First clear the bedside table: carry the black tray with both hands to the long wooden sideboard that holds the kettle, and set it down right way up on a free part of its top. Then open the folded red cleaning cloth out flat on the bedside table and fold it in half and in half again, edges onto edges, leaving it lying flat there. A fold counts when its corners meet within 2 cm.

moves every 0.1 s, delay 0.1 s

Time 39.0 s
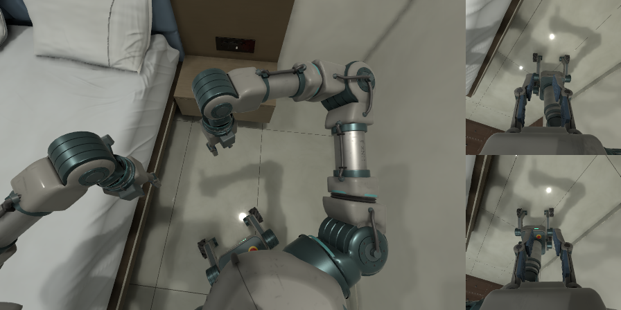C569 R492622300499600499585501552036e566587320 L444622271501600500585499552036e389584213

B502498498
B506499496
B513498492
B521497487
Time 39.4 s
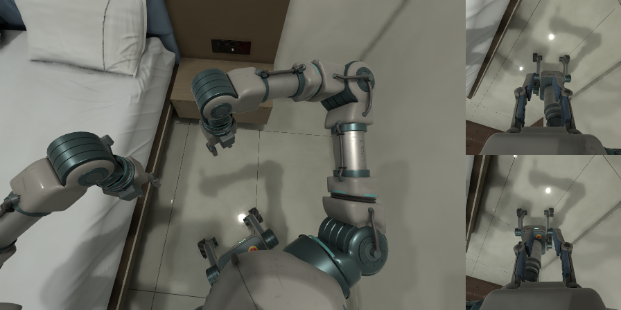C569 R492621301499600500585501552036e566587321 L444622272501600501585499552036e389584215

B528496483
B535495479
B541495475
B547494472
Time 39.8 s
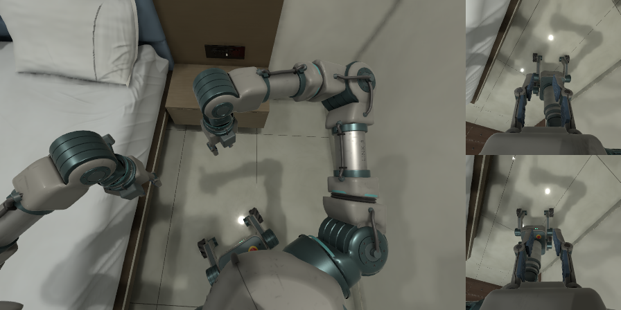C569 R493621302499600499585501552036e568587322 L445622272501600501585499552036e390584216

B552493468
B556492465
B560491463
B564490461
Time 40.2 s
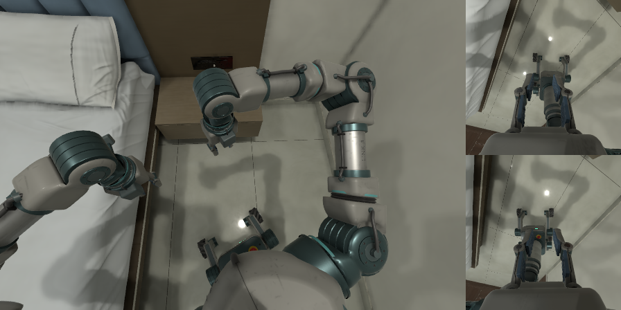C569 R493621301499600499585501552036e568587321 L445622272501600501585499552036e391584216

B566490459
B568490458
B570490457
B569489457
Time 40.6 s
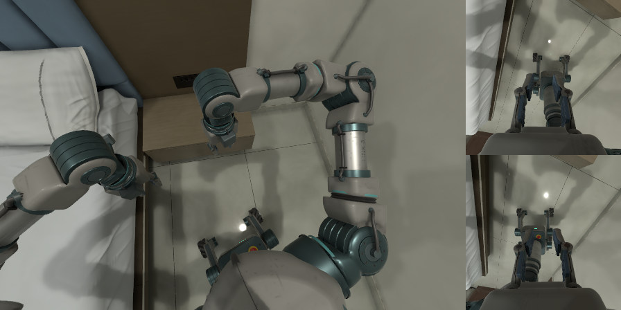C569 R493621301499600499585501552036e568587321 L445622272501600501585499552036e391584216

B569489457
B568490458
B568490458
B565490460
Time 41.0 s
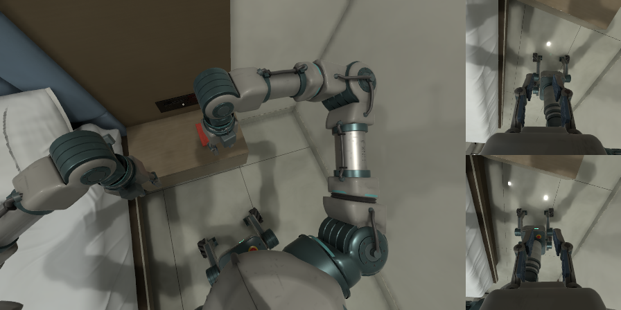C569 R493621301499600499585501552036e568587321 L445622272501600501585499552036e391584216

B561491462
B557491464
B553492467
B548493471
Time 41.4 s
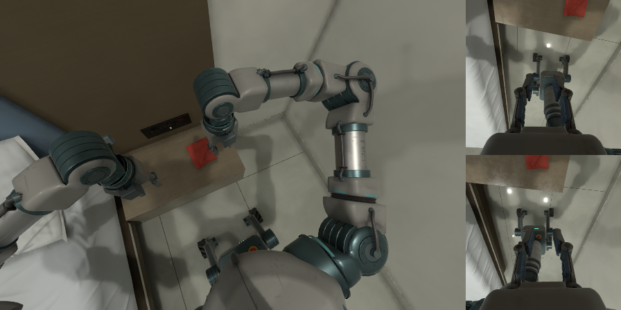C569 R493621301499600499585501552036e568587321 L445622272501600501585499552036e391584215

B542495474
B537495477
B531496481
B523497486
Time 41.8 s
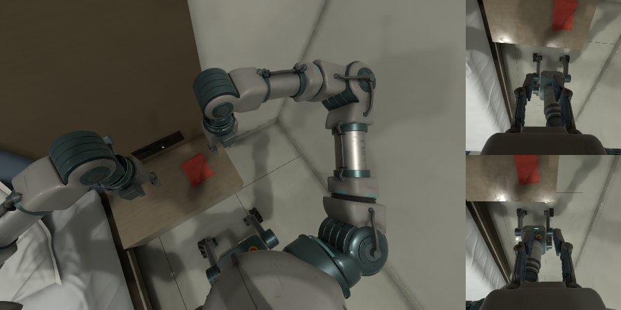C569 R493621301499600499585501552036e568587321 L445622272501600500585499552036e390584215

B516498490
B509499494
hold
hold
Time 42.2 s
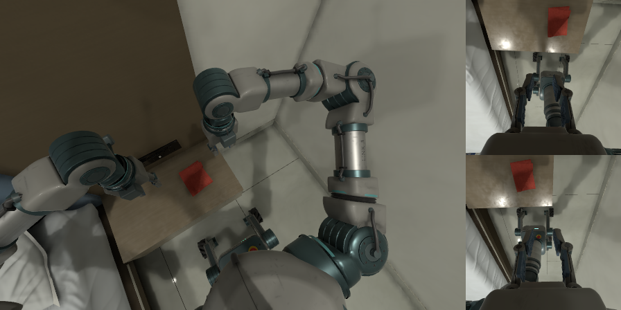C569 R493621301499600499585501552036e568587320 L445622271501600500585499552036e390584214

hold
R500504500e495515504 L500504500e498516508
R499514501499500499500e489535510 L500514501499500500500e496536515
R499522501e487546512 L500523501e494548518
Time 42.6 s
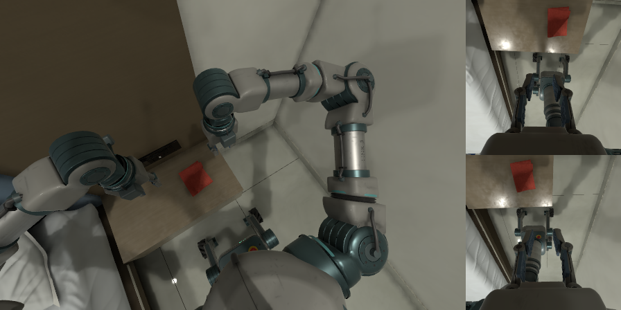C569 R493622301499600499585501552036e567589322 L445622272501600501585499552036e390586216

R499525501e488547511 L499526501499500499500e495549517
R500518499500500500500e491536509 L501518499e496538514
R501515497e491532508 L502515498e497534514
R502516497e490534509 L501516498e498536515
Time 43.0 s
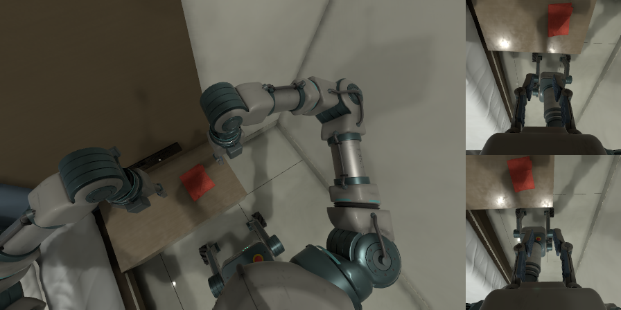C569 R497622293500600498585501552036e568597317 L449623264502600499585498552036e393595214

R501513499501500500500e488532508 L501512499501500501500e499533515
R501503498501500501500e491520505 L502502498e501521512
R502496497e496507502 Le501509506
hold
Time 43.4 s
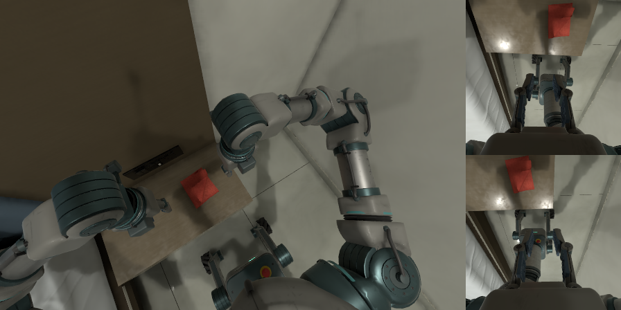C569 R503616283499600499585501552036e569597311 L455617254501600500585499552036e397596210

R500499499
L500500500
hold
R502504500e505500500 L502504501e500500499
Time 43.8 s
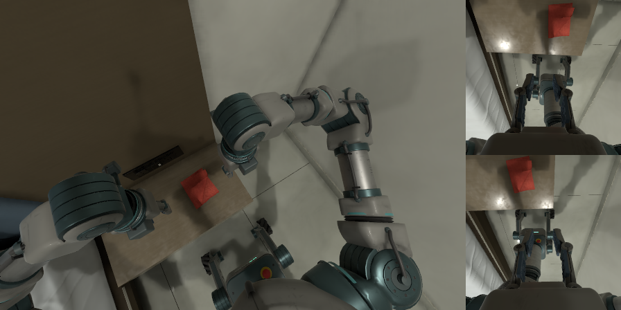C569 R503616283499600499585501552036e569597311 L455616254501600500585499552036e397596211

R504510502e512498500 L504511504e499497498
R507519506500499500500e519498500 L506522508500499501500e500493498
R509528509500499500497e525500499 L508532512e502492501
R511534511500499500497e528499498 L511538514500499501500e504501507
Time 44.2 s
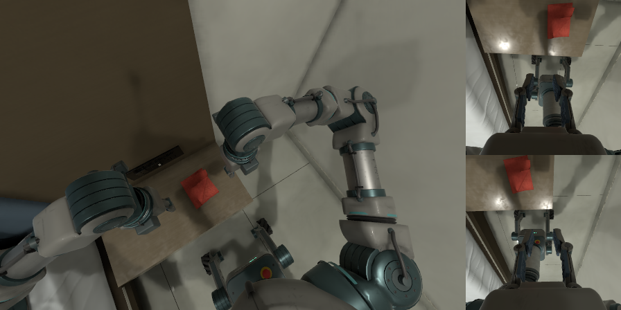C569 R505621285500600499585501553036e574596312 L457622256501600500585499553036e397594210

R513537511e526507498 L512542515500499501500e507514515
R513539512500499500500e521517499 L512545516499499501500
R512539512501498500500 L512544517500499501500
R512537511 L513543517500498501500
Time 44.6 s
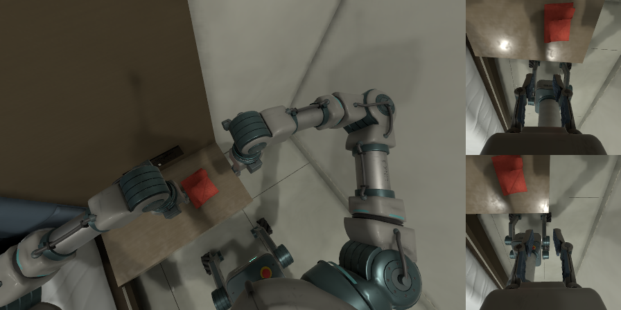C569 R509638290500600499584501554036e585599311 L461641263499600498584502554036e400598216

R512538511500499500500 L513544516
R512539512500499500500 L512545516500499501500
R512538511501498500500 L512545516500499501500e514524516
R512538511 L512544516501499501500e516523516
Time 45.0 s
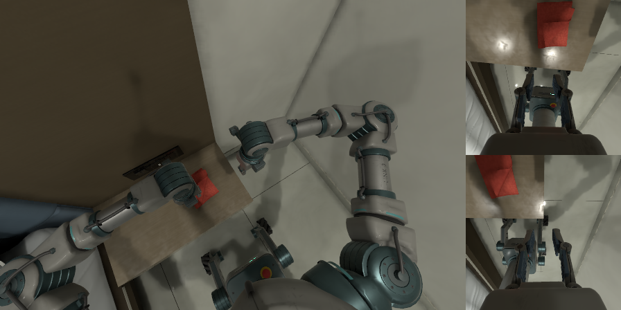C569 R514656296500600499583500556033e593609309 L466660271497600497583504556036e405608223

R511538511500499500497 L512543516501499501500e517524515
R511538512500499500500 L512544516500499501500
R512537511 L512544517500498501500
R512538511501499500500e510513495 L512544516
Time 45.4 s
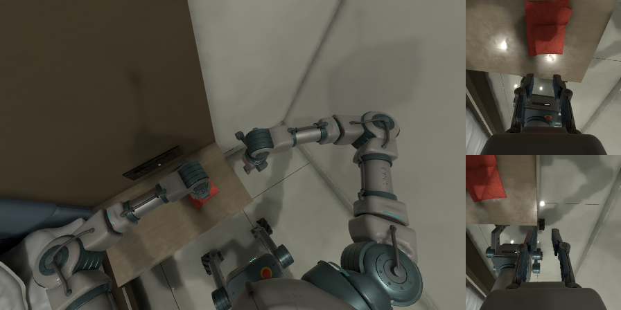C569 R519673301500600499582500558030e599616307 L472680278496600496582506557036e413618230

R511538511501498500500e508513495 L512544516501499501500
R511536511e506513495 L512544516501499501500
R511533510501499500500e504512496 L511543515500499501500
R508525507e502508498 L508540511
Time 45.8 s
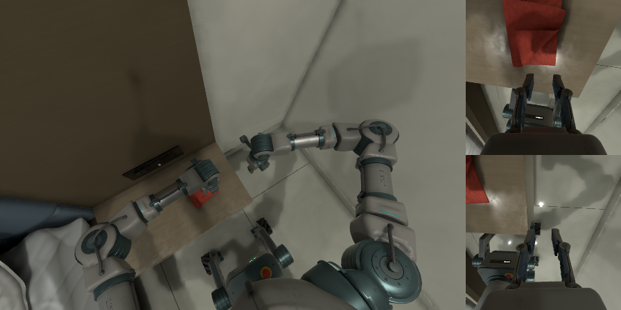C569 R525691307501600499581500559030e603622304 L477701286494600495580508559036e423629235

R505517504e501507498 L506537507
R502507502 L503527503
L501516500
R500498499500499500500 L500508499
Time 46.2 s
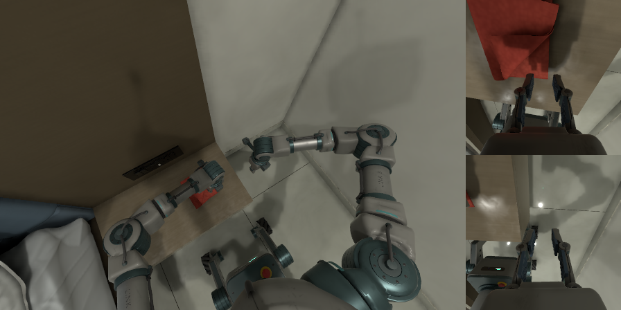C569 R527700309501600500580500560030e604625303 L479717290493600494580509559036e431637237

L500502499
hold
hold
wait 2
R499498500
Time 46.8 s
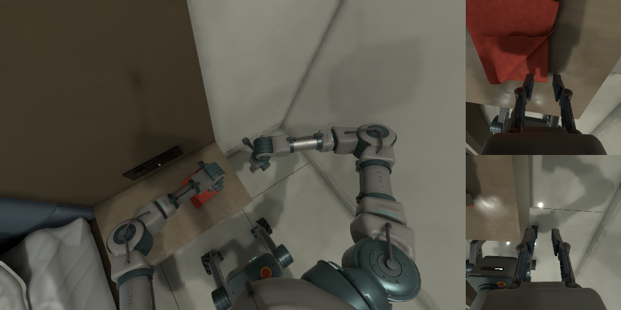C569 R527700309501600500580500560030e604625303 L479720290494600495580508560036e431639237

L499499500
R499498500
L500498500
hold
hold
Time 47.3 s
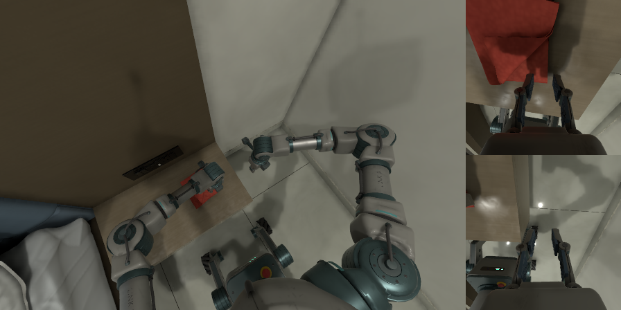C569 R527700310501600500580500560030e603625303 L479720290494600495580508560036e431639237

L501503497
L501507496
L501508496501499500500
L501507496
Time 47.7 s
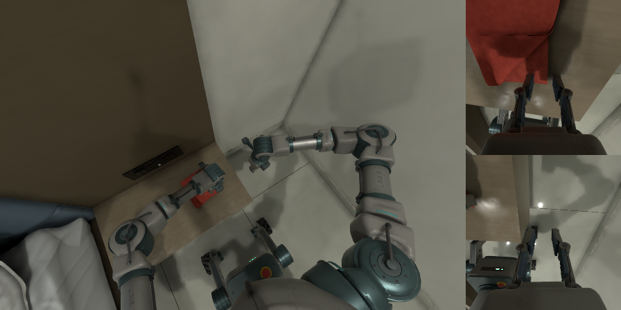C569 R527700310501600500580500560030e603625303 L479722290494600495580508560036e432640236

L500504496
hold
L500499499
hold
hold
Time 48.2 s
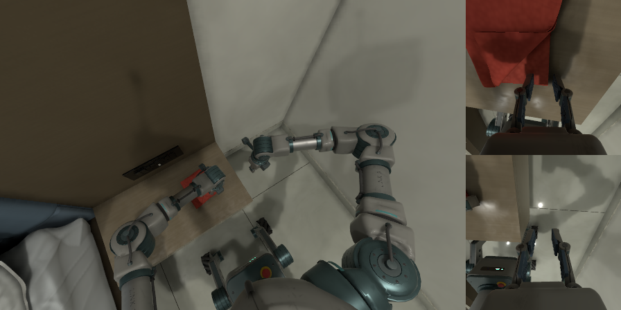C569 R527700310500600500580500560030e603625303 L480724289494600496579508560036e432642236

L500499499
L500501499
L500502500
L500502500
L500498499
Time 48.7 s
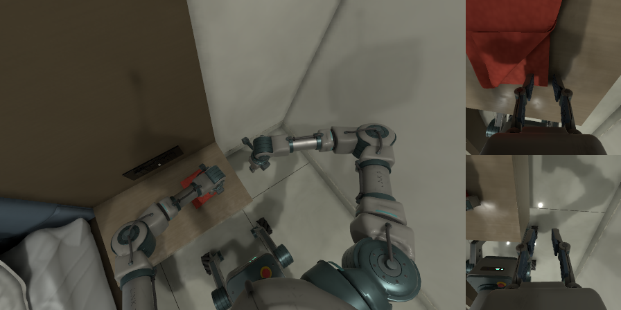C569 R527700310500600500580500560030e603625303 L480725289494600496579508560036e432642236

hold
hold
hold
hold
hold
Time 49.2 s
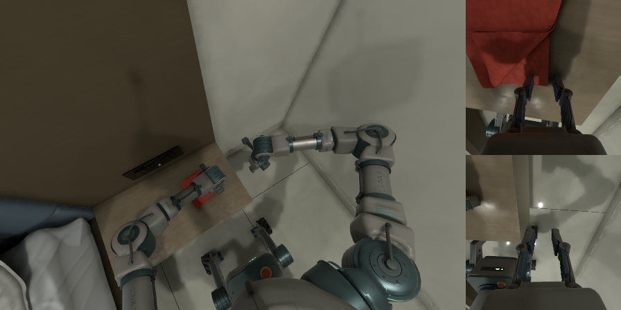C569 R527700310501600500580500560030e603625303 L480725289494600496579508560036e432642236

L499497500
L497496499499501500500
L495496497
L494497495500500500500
L493498494501500499500
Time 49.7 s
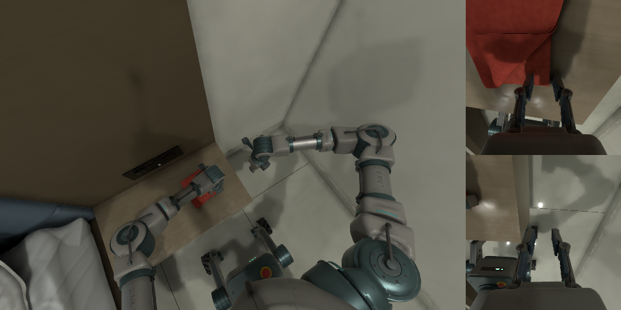C569 R527700310500600500580500560030e603625303 L479724288494600495580508560036e431642235

L494498494502500497500
L495499495505500494500
L496499496506500492490
L496498496505500493500
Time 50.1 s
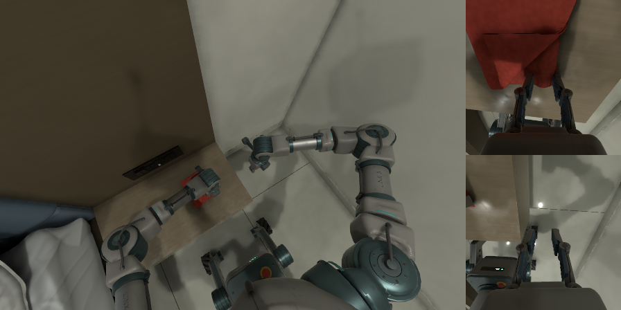C569 R527700310500600500580500560030e603625303 L476724286498600499580502560036e425642232

L496497496504500495490
L496498496502500497490
L496499496501500499490
L496498495500500500491
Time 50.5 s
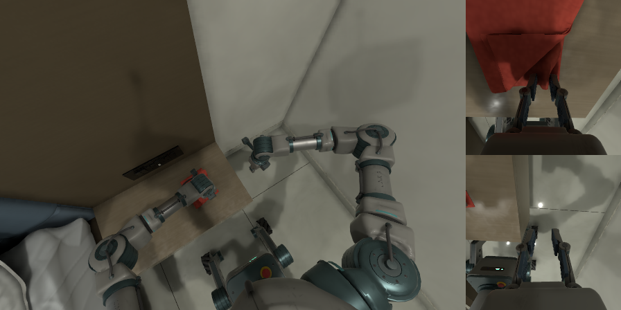C569 R527700310500600500580500560030e604625303 L474724285506600505580492560018e420643227

L494497495500500500492
L495497496
hold
L500498499
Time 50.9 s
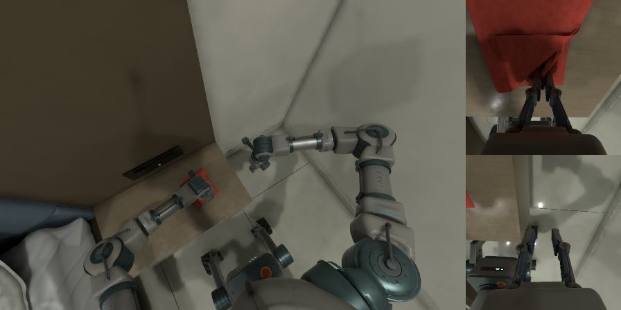C569 R527700310501600500580500560030e604625303 L472723284506600505580492560007e418643225

hold
hold
L498493498
R498499498 L495486497
R490500496 L491480496501502499500e489488496
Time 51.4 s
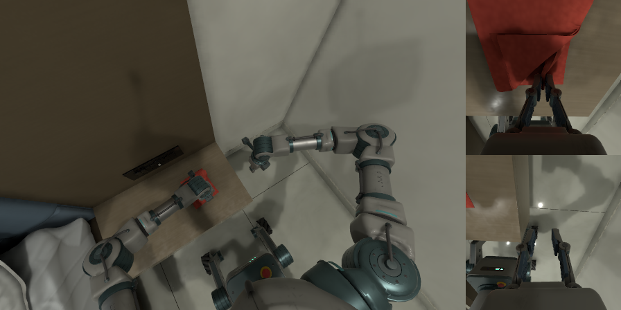C569 R527700310501600500580500560030e604625303 L472722283506600505580492560007e417642224

R481502492 L486478496502505498500
R469504488 L481480498504508497500
R459507484 L478485499506510495500
R455508482 L476487500507512495500
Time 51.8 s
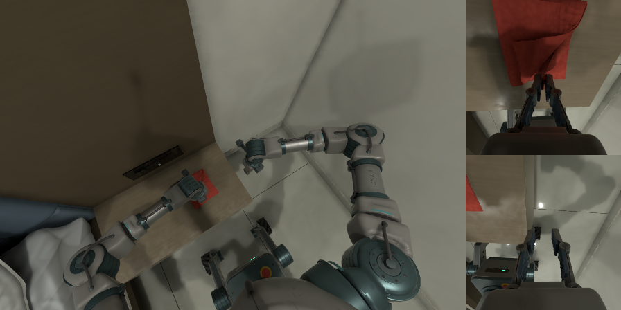C569 R518702307501600500580500560030e595628306 L466714282509599508584488553007e410637220

R454507481e452513504 L475487500506512495500
R454508481e452512501 L477488500506511495500
R456511482e454514497 L480490500506510495500
R462516481e459516494 L486493499504507497500
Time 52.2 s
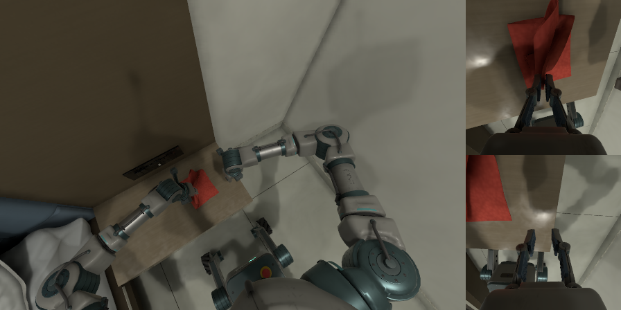C569 R498706299501600500580499560030e575634308 L455709283519597515590477536007e401633211

R468520480e464517491 L491495499502504498500
R473523481e470517489 L496496500
R478522483
R484517486
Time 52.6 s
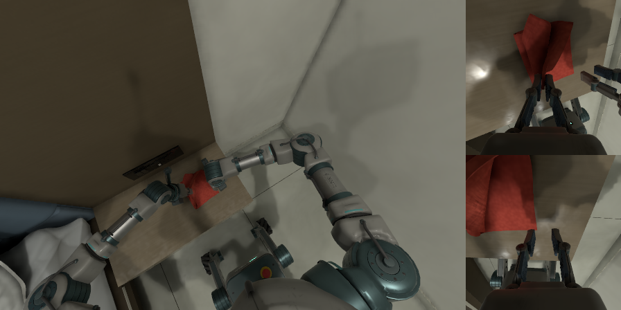C569 R483715292501600500580499560030e559640304 L451707283524595518592472528007e399632207

R491510492 L501499499
R496504496
R500500499500500501500
R501498500
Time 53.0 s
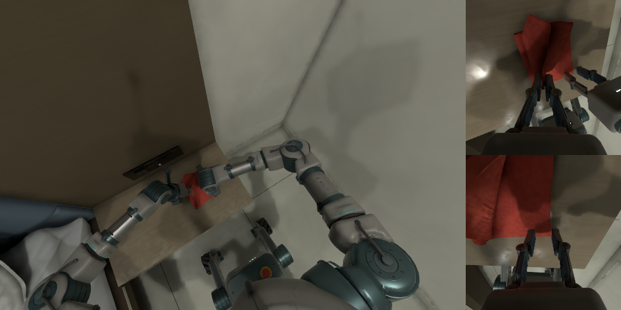C569 R478721287501600500580499560030e553644301 L451707283524596518592472528007e399632207

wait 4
L501499499
hold
L501498499
hold
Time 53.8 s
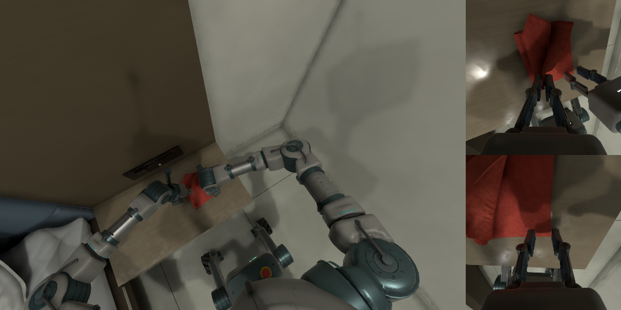C569 R478721288500600500580500560030e554644301 L452707283524596518592472528007e399632207

hold
R499502500
R498505500
R497505500
R497504500501500501500
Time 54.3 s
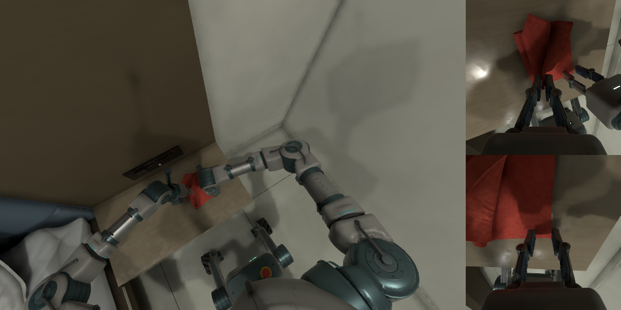C569 R478722288500600500580500560030e553645301 L451707283524596518592472528007e399632207

hold
R500500499
hold
hold
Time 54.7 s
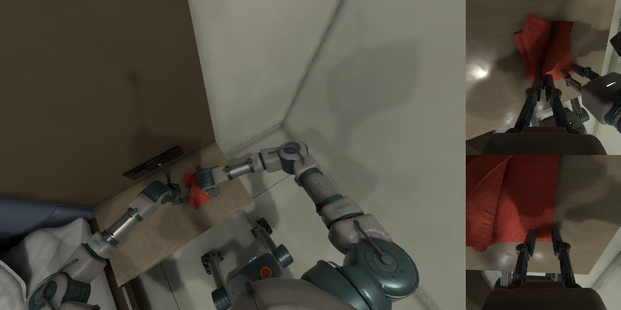C569 R477724288500600501580500560030e552646300 L451707283524596518592472528007e399632207

R501499500
R501500500
R501502500
R501503500
R500503500
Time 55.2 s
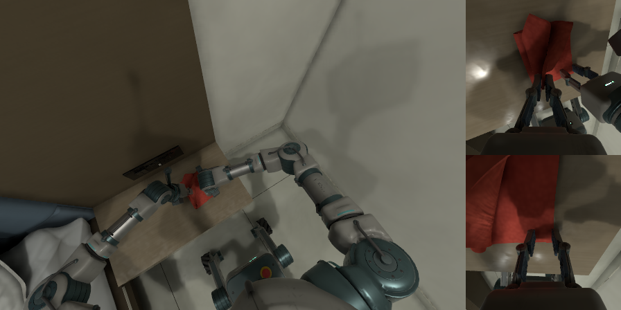C569 R477725288500600500580500560030e552646300 L451707283524596518592472528007e399632207

R501498500
R501498500
hold
hold
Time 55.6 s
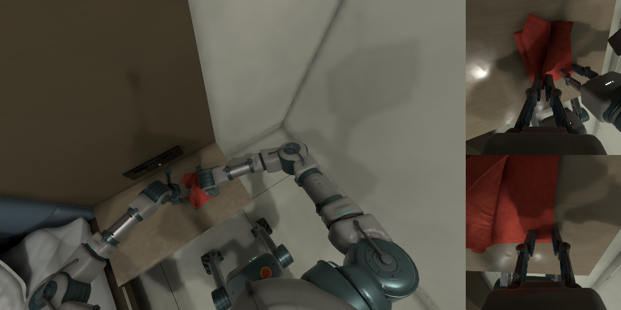C569 R477725288500600500580500560030e553646300 L452707283524596518592472528007e399632207

hold
hold
R500499500500500500494
R499500500499501500490
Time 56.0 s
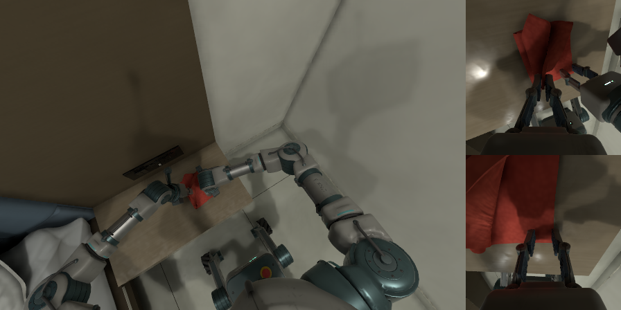C569 R477725288500600500580500560030e552646300 L451707283524596518592472528007e399632207

hold
R501500499500500499490
R501500499500500499490
R501500500500500500493
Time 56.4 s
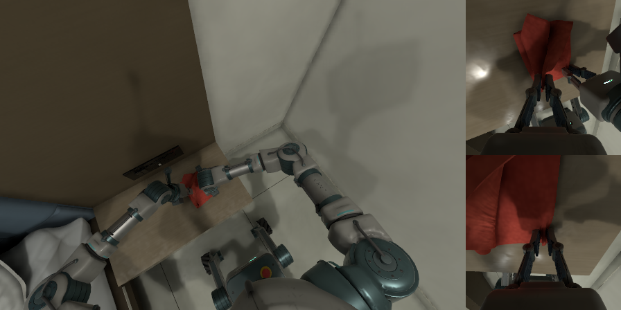C569 R476725288500600500580500560011e552647300 L451707283524596518592472528007e399632207

R501500500500500500495
R502499499
hold
hold
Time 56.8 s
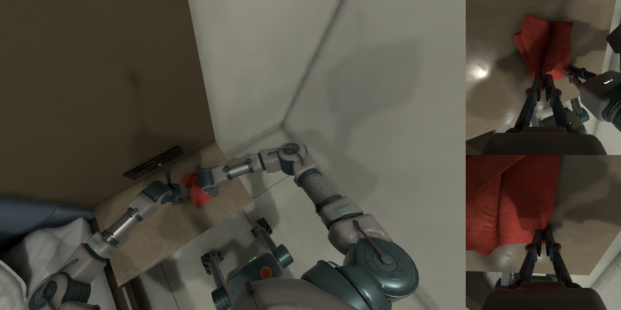C569 R477725288500600500580500560006e552647300 L451707283524596518592472528007e399632207

hold
R501495499500497500500 L500495499499501502500
R502489498500494500500 L500490498497501504500
R502479498500490500500 L501484496495502506500
R503472498500486500500 L501479494493503509500
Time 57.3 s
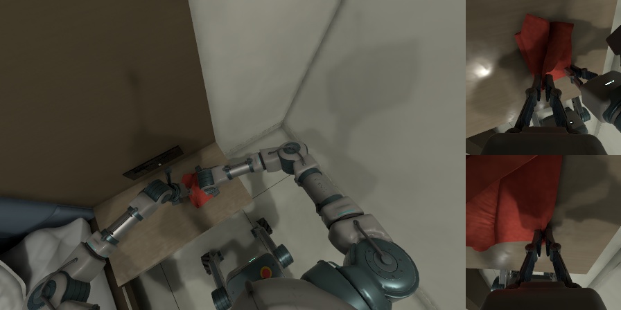C569 R477723287500600500577500563006e553645300 L451705282521597515593475528007e399631208

R504467498499484500500 L500475494492504511500
R504465496498483500500 L500474493491505510500
R505464496498483500500e502479509 L501473491492507508500
R507463494498483499500 L502473488494510505495
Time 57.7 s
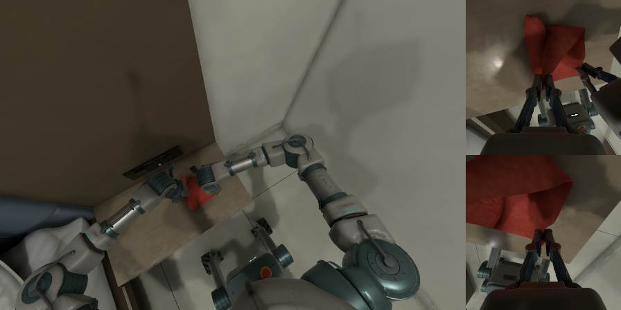C569 R478710286500600499561501579006e554639304 L451696280508600504597491524005e401624214

R510461492497484499500 L502472484495513502500e498483502
R511461491496485499500 L502471481496516499500
R512461490496485499500 L502470480497517497500
R512461490496485498500 L503470480497517497500
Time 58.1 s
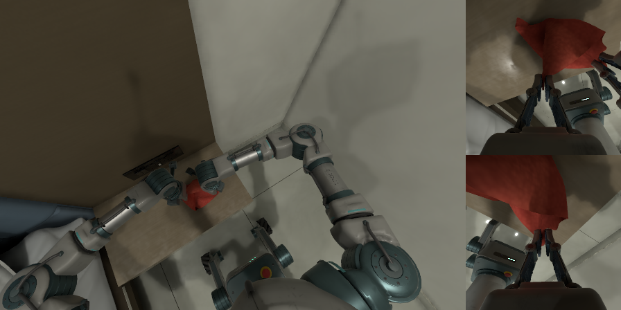C569 R482693283502600495539504592006e557629308 L452684273504600495600496505005e399616214

R512460490496485498500 L503470480497517496500
R512461490495485499500e504481504 L503471480497517496500
R514464489495485499490 L503473478497517496500
R515468488495485499500 L503476476497517495500
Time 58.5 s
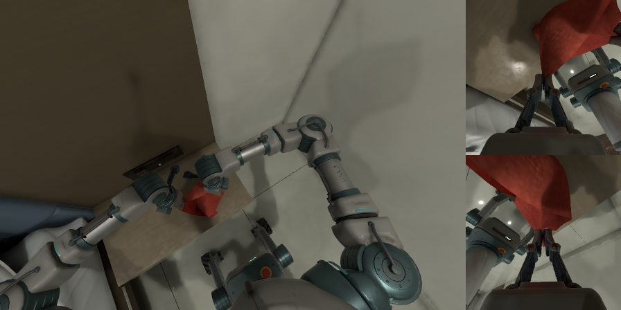C569 R487677279505599490517509598004e560621310 L453671264507599490597491480003e396611210

R517475486493485499500 L504482472496517494500
R519482485492486499500 L504486469496516493500
R520487484492487499500 L504490467496516493500e492499483
R521489482492486499500 L505492465496516492500
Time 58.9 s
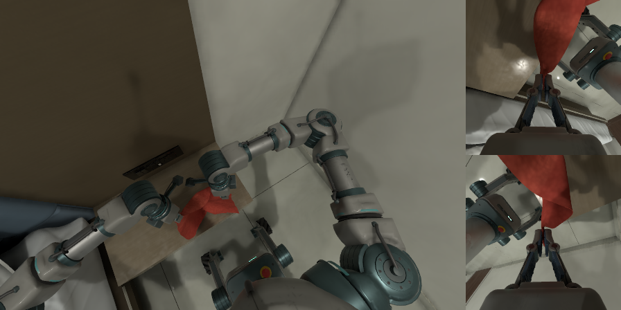C569 R494666273509598482495518598003e564617311 L454664253512598484588482456003e392609203

R521490482491486500500 L505492464496516491500
R521490483491486500500 L505492464496515492500
R522490482491486500500 L505492463496516492500
R522490482492486499500 L505492464496516492500
